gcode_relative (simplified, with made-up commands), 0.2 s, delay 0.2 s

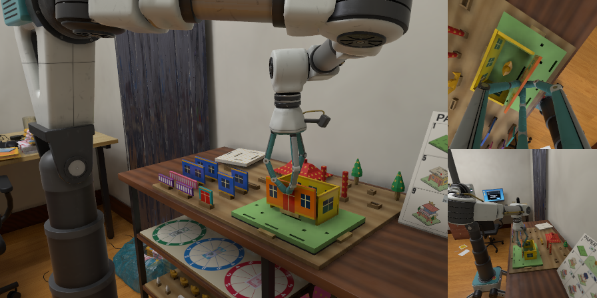R 434 -248 105, 3 0 -100, -100 -1 -3, 2, tips 0 -10 199, 4 4 199, -6 4 199. Base. Camera -210 -776 432, 62 74 -26, 76 -65 -4

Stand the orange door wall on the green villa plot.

G91 G1 X-0.2 Y0.0 Z-4.6 A0.0 B0.0 C0.0 S0.0
